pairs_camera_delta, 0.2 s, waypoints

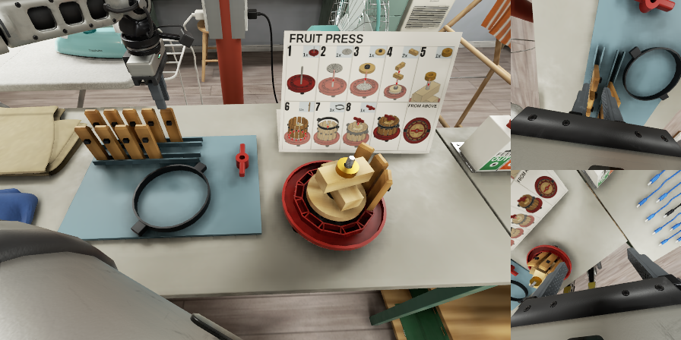R 472 -80 344, 0 62 78, 90 34 -27, 110. L -222 -168 592, 0 62 78, 4 78 -62, 24. Base. Head 26 52. Camera 521, 0 -62 -78

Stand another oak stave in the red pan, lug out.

R: position x=+0 y=+0 z=+0 | L: position x=+0 y=+2 z=+4 rotation rx=+0.0 ry=-0.1 rz=+0.0 | base forward=+0 left=+0 turn_left=+0.0
